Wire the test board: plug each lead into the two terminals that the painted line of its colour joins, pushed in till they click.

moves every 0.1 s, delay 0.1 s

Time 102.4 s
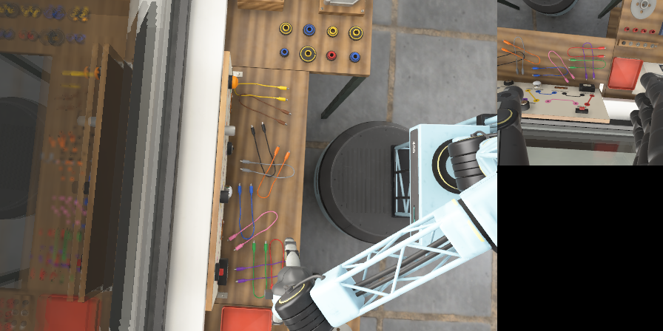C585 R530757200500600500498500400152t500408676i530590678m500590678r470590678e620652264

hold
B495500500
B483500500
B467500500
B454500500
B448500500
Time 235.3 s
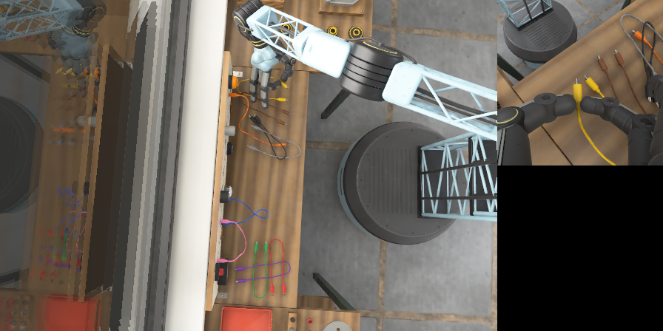C585 R532855352538576447424493436004t500483659i530600674m500510660r470606671e574735324

R496483505498519497500i500497501r500494503e505482516
R497483504498519497500t500511493m500484490r500494503e505480515
R496482504498520497500t500510494i500498501m500485491r500495502
R496483505498520497500t500512493m500483489r500496502
R497484504497519497500t500511493m500484490r500496502
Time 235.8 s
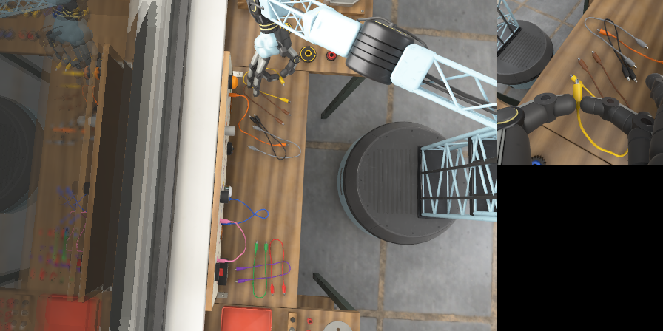C585 R530845354521572434406497467004t500483659i530596676m500510660r470598675e576725331

R497483504497519498500t500513492m500481488
R497483504497519498500i500499500
R496483504497519499500t500511493m500484490r500498500
R495483504497519499500t500510494m500486492r500499500
R494483504498519499500
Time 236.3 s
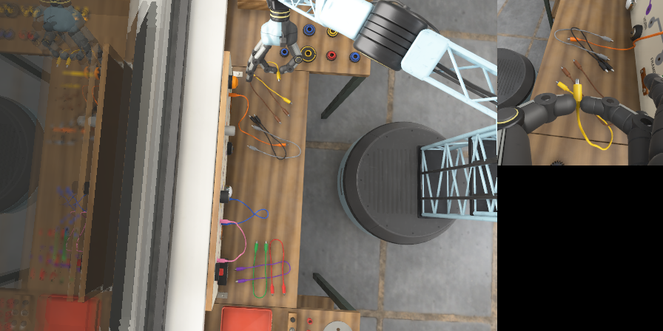C585 R527837356498568427400499501004t500483659i530594676m500510660r470594677e577714335

R494484503498519499500e506473509
R493484503497520500500t500512492m500483489r500501500e507473509
R492483503497520501500t500514491i500501500m500480487
R490483502498519501500t500511493i500499501m500484490r500499501
R490484501498519501500t500512492i500499501m500483489r500499500
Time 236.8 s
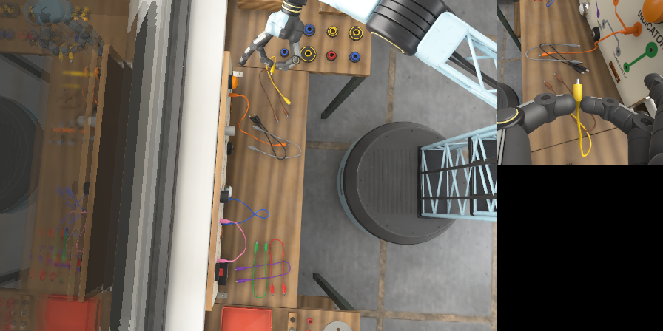C585 R523828358472565429407501537004t500483659i530595676m500510660r470595676e580699339

R490484502498519501500t500514491i500499500m500480487
R490484503498519501500t500511493i500499500m500484490r500499500
R489484502499519501500t500512492m500483489
R490484501499520501500t500512493
R490483502499520502500
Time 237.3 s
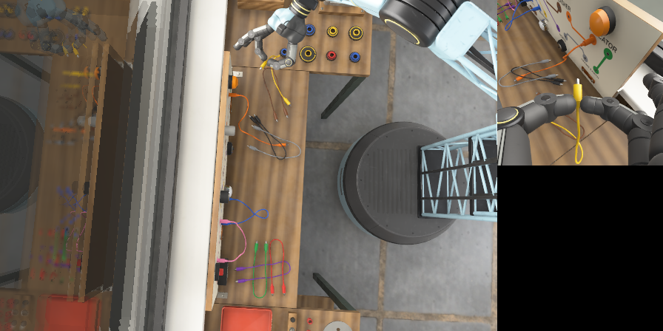C585 R516819359448562441426501567004t500483659i530593677m500510660r470593677e583685338

R490483503499519502500t500514491i500501500m500480487r500501500
R490484502499519502500
R490484501499519502500
R490484501499519502500t500515490m500477485
R489480501499520502500t500517488m500475482
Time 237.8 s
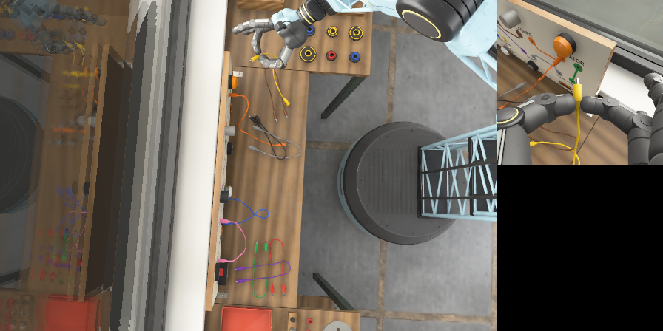C585 R511811361428558462454501589004t500483659i530594677m500510660r470594677e586672335

R488476500499520502500
R489471498500518502500
R491468498500516502500t500519487m500472480
R491466497500514502500t500520486m500471478
R492464497500513502500
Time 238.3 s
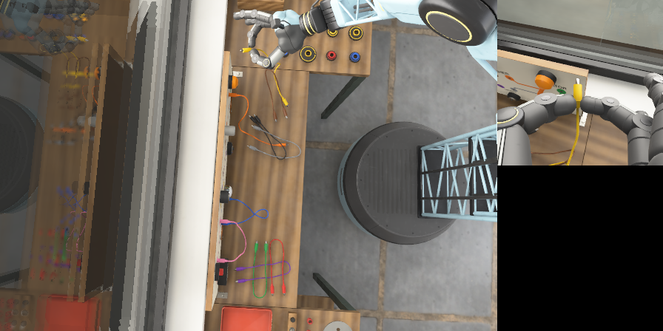C585 R505796361418555487485501599004t500483659i530594677m500510660r470594677e589656328

R492462496500512501500m500472479
R492461495500511501500
R492462495500510501500e510471473
R493466496500509501500t500519487m500474482
R495475497501507501500t500517488m500477484r500499500
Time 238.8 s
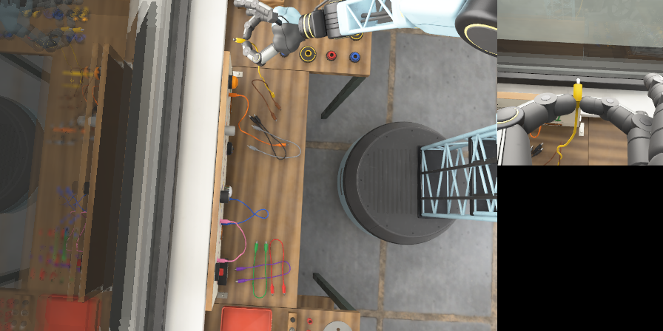C585 R501777359416553504506502600004t500483659i530594677m500510660r470594677e594639316

R497488499
R499498500500501500500t500514491i500497501m500482489r500497501
Rt500510493m500486492
Ri500499500r500499500
Rr500501500
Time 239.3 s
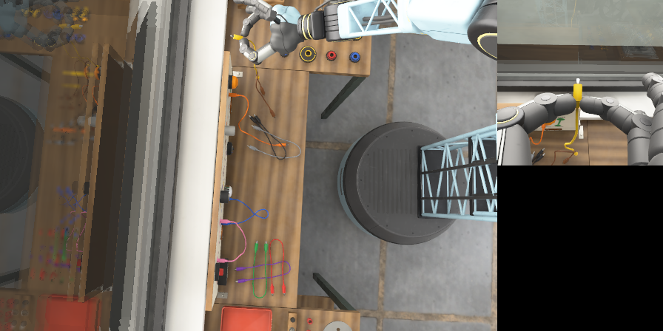C585 R500772359416553508511501599004t500483659i530592677m500510660r470592677e597635311

hold
R500500500t500509496i500502499m500489493r500502499
Rt500510495m500486492r500501499
Rt500512494m500483490r500501499
Rt500514492i500501500m500480487
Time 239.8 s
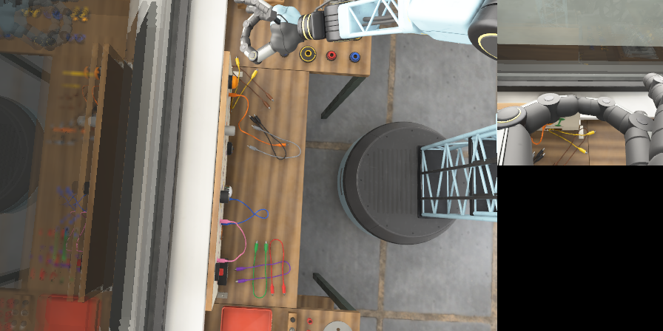C585 R500772359416553508510501599000t500487656i530593676m500504657r470593677e597635311

Rt500515491i500501500m500478485r500501500
Rt500517490m500475482
Rt500515491i500496502m500478484r500496502
R506507497500503499500t500511492i500499500m500483487r500499500
R516519492500508497500t500499498i500514493m500498496r500514493
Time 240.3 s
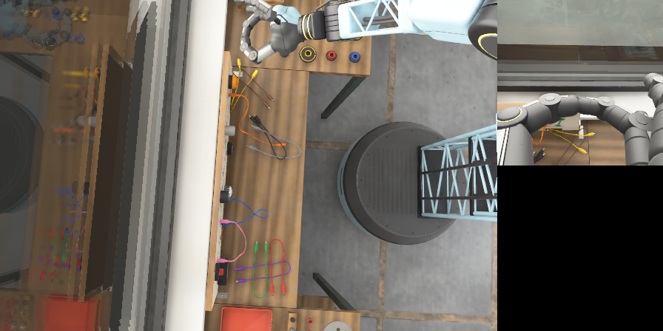C585 R500772359416553509511501599000t500488656i530593677m500505658r470593677e597635311

R525531487501512496500t500487502i500525486m500515501r500529483
R530538483501515495500t500484503i500520488m500521503r500527483e478514467
R533542483500517494500i500516489r500516489e475518463
R534542483500517494500t500493500i500512490m500510502r500508493e475521462
R534542484500518494500e476524462
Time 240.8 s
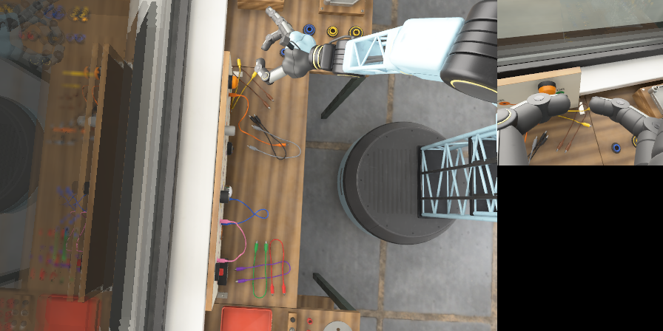C585 R515790352425560528534499594026t500474659i530618662m500523660r470621660e588640299

R533543483499518494500t500500499m500500501e477527461
R528544482499518494500i500504496m500499500e477531460
R523546482498519494500t500501501e477534459
R516547482498519494500e478537457
R509547483498519494500m500499500e480540455
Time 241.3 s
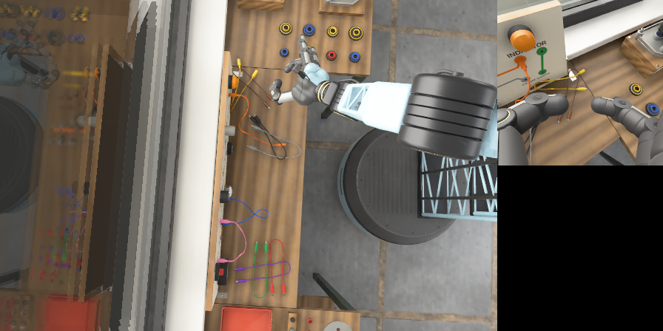C585 R530813344443568547562498578027t500474658i530621660m500524660r470624657e577654280

R502547484497519494500t500501500e483542453
R495547484497519494500t500501500m500499500e486546449
R491543485497518495500m500499500
R489538486497516496500t500501500
R489534488497514496500
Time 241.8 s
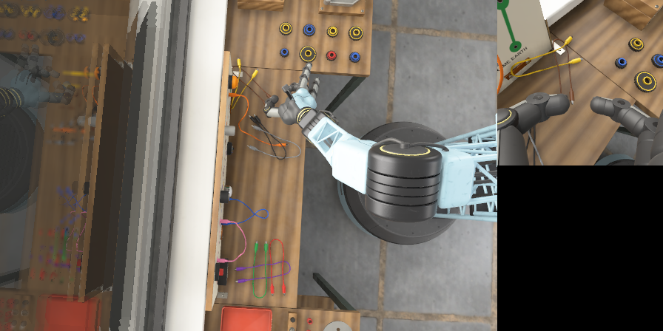C585 R529837337467575558584495554025t500474658i530622660m500523660r470624657e569677258

R490528490497511497500
R491522491498509498500
R493519494498508498500
R493518493498507498500e518565441
R493517493499507499500e519558457
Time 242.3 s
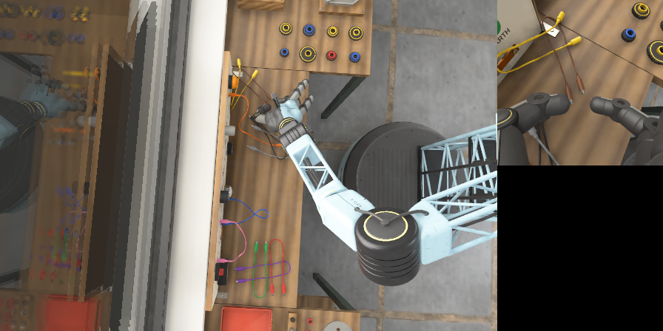C585 R525851332482579558592493538025t500475658i530622660m500523660r470624657e571705228

R493519494499508499500e516553472
R492523493498509499500e513551484
R495519494498507498500
hold
R499500500500500500500
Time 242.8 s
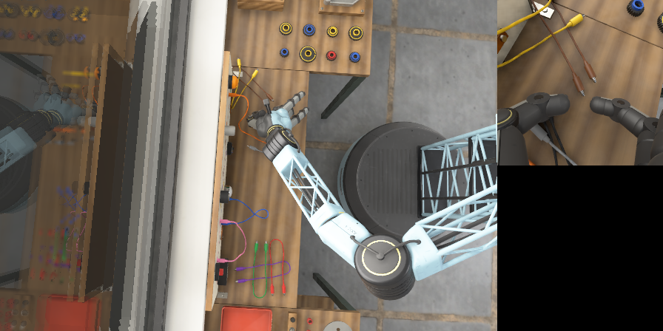C585 R522861328492581557596491526025t500475658i530622660m500523660r470624657e579732214

R500500501
hold
R499506508500498501500
R497513518500496501500
R496518520499496501500
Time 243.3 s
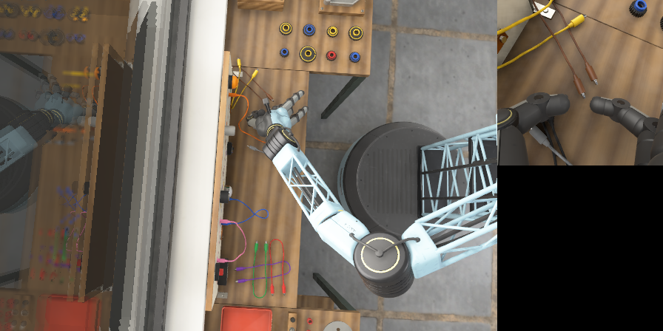C585 R521862330490581557596492528025t500475658i530622660m500523660r470624657e579732215

R497518513
R499511505500499501500
hold
R501504500t500501501i500503497m500497500
Rt500504501m500495500
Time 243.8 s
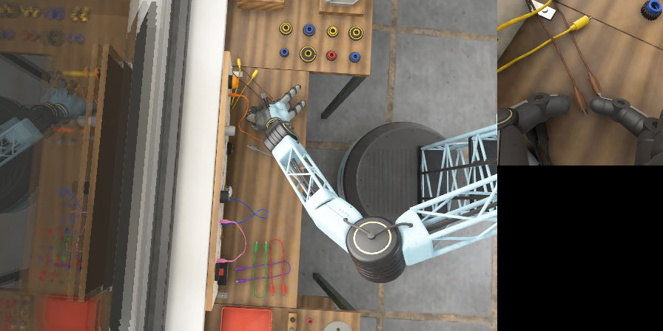C585 R520867335488581557595493530024t500476657i530621660m500523660r470626656e575734223

Rm500495500
Rm500495500
Rt500503501m500495500
R502504501500500500500t500503501m500495500
Rm500495500
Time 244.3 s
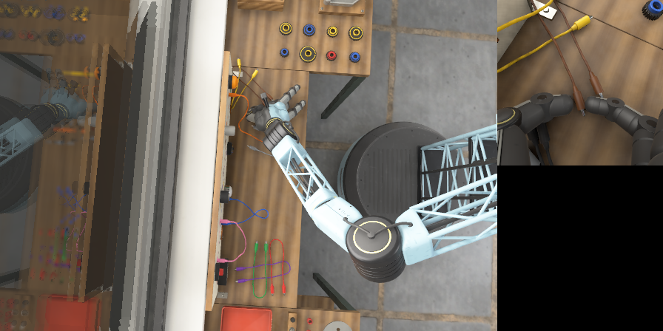C585 R520867335488581557595493531013t500479657i530621661m500515660r470626655e575734223

Rt500504500m500495500
Rm500495500
Rt500500499m500498499
Rt500506496i500502499m500488492r500494506
Rt500513492i500498502m500478484r500493506
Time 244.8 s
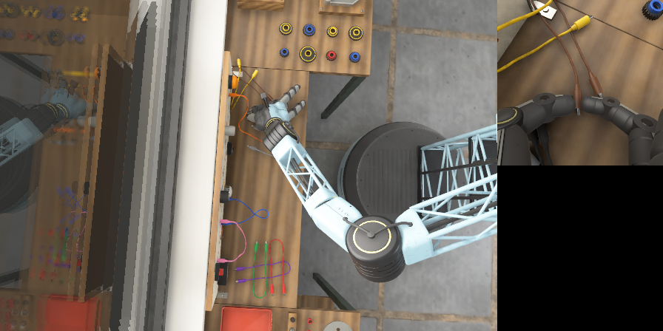C585 R520867335488582557595493531006t500482657i530621661m500511660r470626655e575734223

R502501500t500517490i500494505m500474481
R502493500i500492506r500493506
R501485501t500519489i500492506m500473481r500493506
R500481501i500493505r500492506
R500484500t500516491i500492505m500477484r500492506
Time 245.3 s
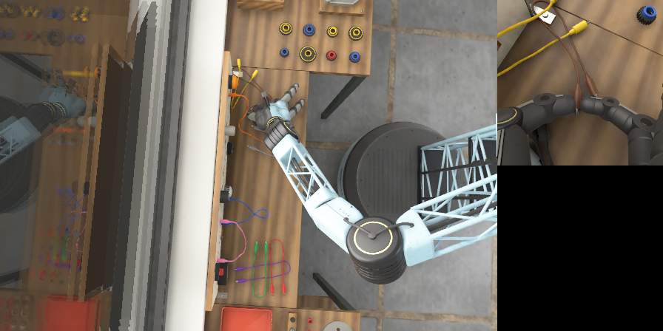C585 R520863335488581557595493531004t500483657i530613667m500510660r470619662e575731223

R500491500t500512493i500492505m500481488r500492506
Rt500509495i500492505m500486491r500492505
Ri500493504m500486492r500492505
Rr500492505
Ri500498501r500492505
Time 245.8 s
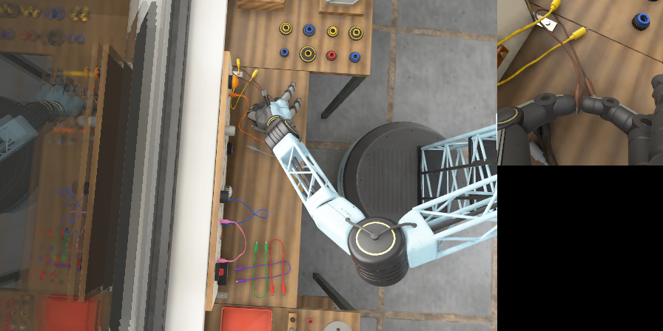C585 R520860335488581557595493531004t500483658i530602674m500510660r470607670e574726223

R501496503i500499500r500492505
R502487510501499501500
R503477517501498501500
R504471521501498501500i500497501
R504470522501498501500t500510494m500483490
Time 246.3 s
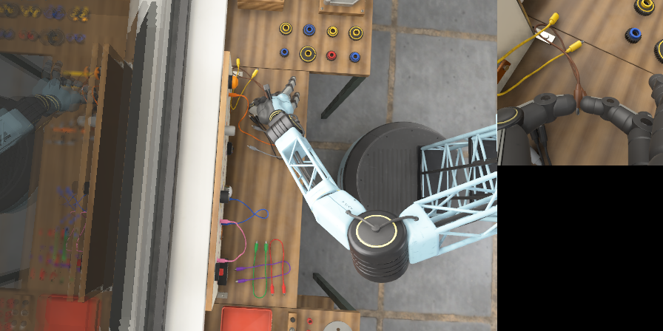C585 R521855339486581557595494532004t500483658i530599674m500510660r470599675e572719226

R504470522501498502500t500512492i500496501m500480487
R503469521502498502500t500514491i500497501m500477484
R503468520502498501500t500516490m500475482
R501467516501497501500t500518489m500472480
R500465513501497502500t500519488m500471479
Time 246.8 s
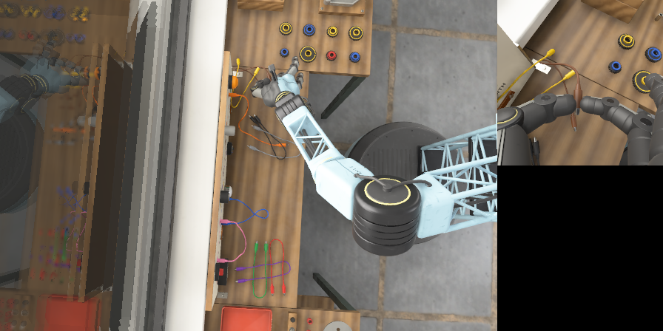C585 R523837351481578559593495536004t500483658i530595676m500510660r470598675e567695243

R499464513501498502500m500471478
R498464510501498502500
R498464508501497502500t500516489i500499501m500474481r500499500
R498464509501497502500t500513491i500495502m500479485r500497501
R498464511501497502500t500511493m500483489r500497501
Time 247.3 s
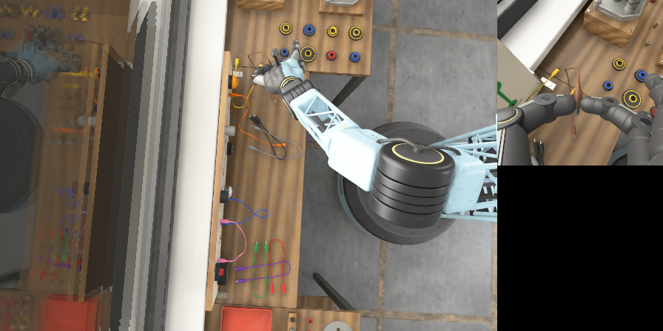C585 R522818357475576559591498541004t500483658i530594676m500510661r470597676e570672257

R497464509501498502500t500509494i500498501m500486491r500497501
R498465509501498502500i500501499m500485490
R499469508501498501500i500503499m500486491
R499477507501498501500
R499489503i500502499
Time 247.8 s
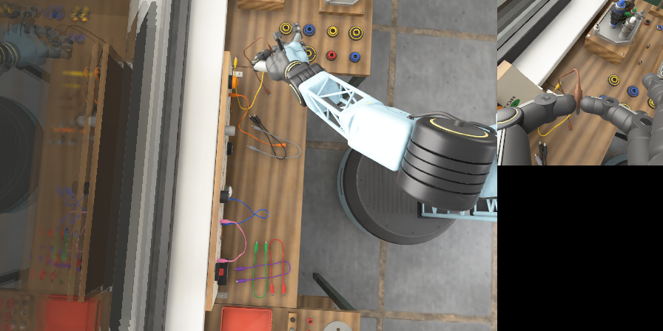C585 R521800361470575560589500545004t500483658i530592677m500510661r470594677e577655263

R499497501
hold
hold
hold
hold
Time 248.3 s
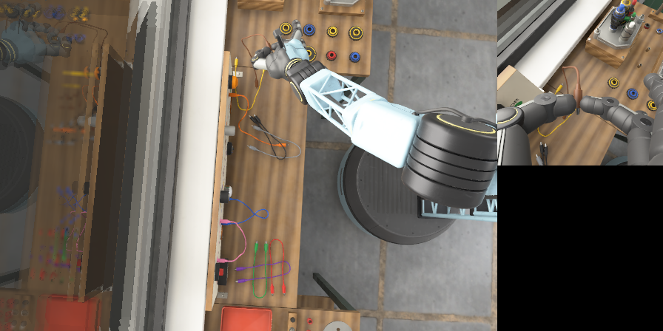C585 R520798362469574560589500545004t500483658i530594676m500510661r470594677e578653264

hold
hold
R502486498501502501500
R504473497502503501500
R505465495503504501500t500510494i500501500m500484490r500501499
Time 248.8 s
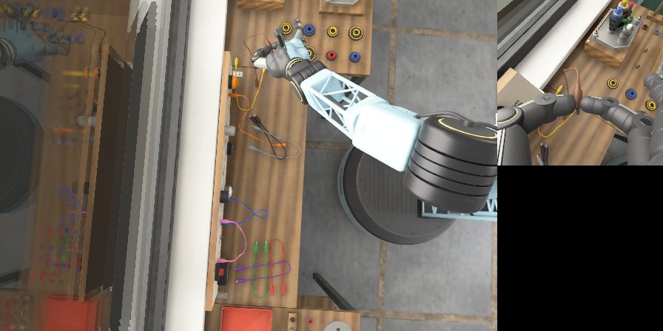C585 R521795362470573561590501544004t500483658i530594676m500510661r470594677e578652262

R506464495503505501500t500509494m500485490
R507464496503506502500t500511493m500483488
R511466497503507501500t500513492m500480486
R519474498502509500500t500514491m500477484
R526485498501510500500t500516490m500475482e504525456
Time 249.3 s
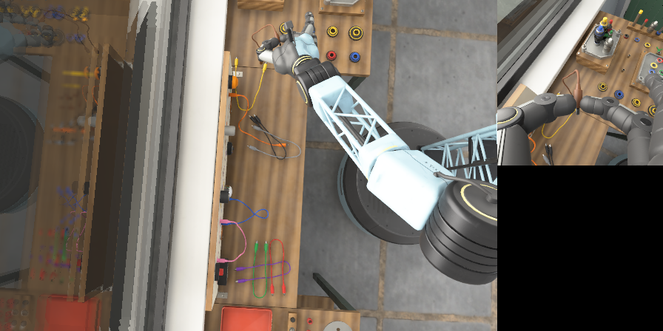C585 R526777360474570566594501535004t500483658i530595676m500510661r470594676e584652239

R531494501500510500500t500518488m500472479e503519470
R533498505499510499500t500519487m500471478e501520475
R530500502499509499500e500520479
R525500500499508499500
R516500501500505500500t500517488i500499500m500473480r500499501
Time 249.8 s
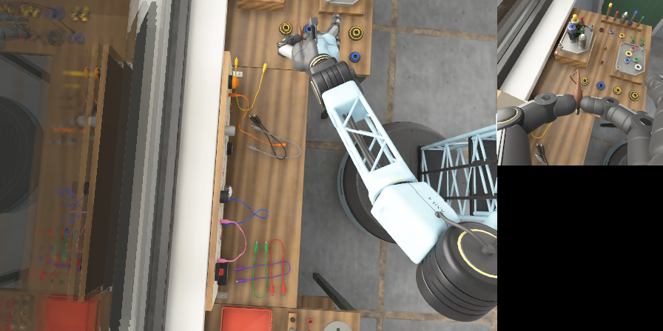C585 R541774360486572568598501519004t500483658i530595676m500510661r470595676e586661223

Rt500514490i500498501m500477484r500498501
Rt500511493i500497501m500482488r500496502
R499500499500500499500t500509494m500486491r500497501
R500500499i500499500r500499500
Ri500501500r500502499
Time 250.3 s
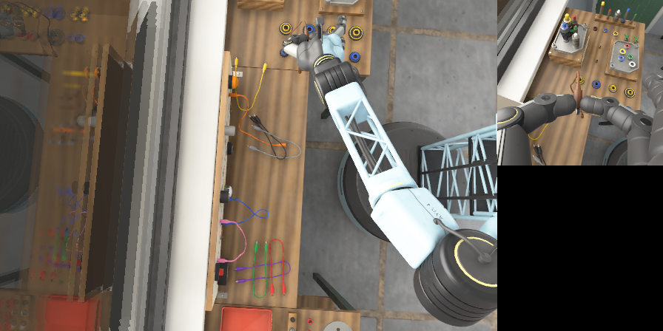C585 R544774360488572569599501516004t500483658i530592677m500510661r470591677e586663220

hold
hold
Ri500501499
hold
hold
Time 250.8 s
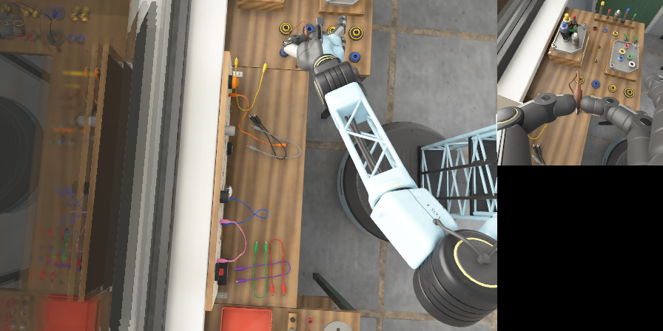C585 R544774360488572569599501516004t500483658i530593677m500510661r470593677e586663220

hold
hold
hold
hold
hold
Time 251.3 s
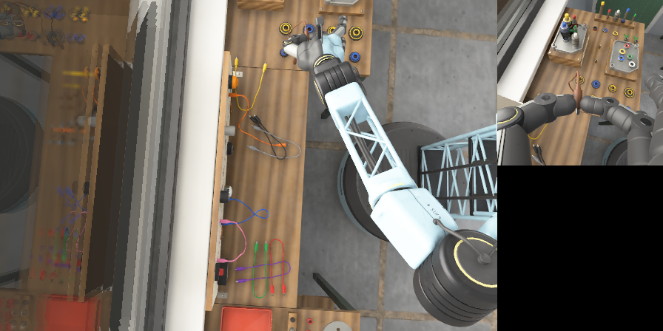C585 R544774360488572569599501516004t500483658i530594676m500510661r470593677e586663220

hold
hold
hold
hold
hold
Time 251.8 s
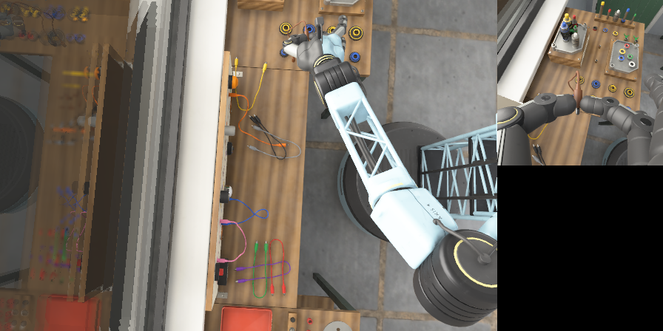C585 R544774360488572569599501516004t500483658i530594676m500510661r470593677e586663220

hold
hold
hold
hold
hold
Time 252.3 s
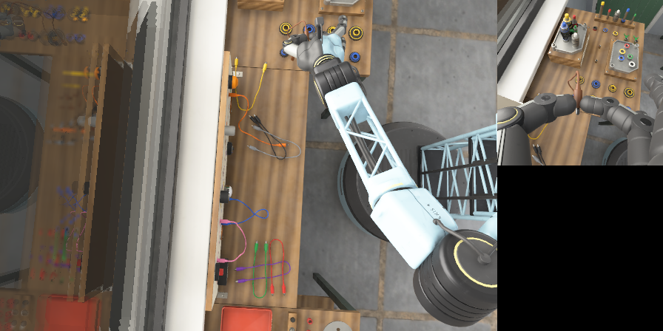C585 R544774360488572569599501516004t500483658i530594676m500510661r470593677e586663220

hold
hold
hold
hold
hold
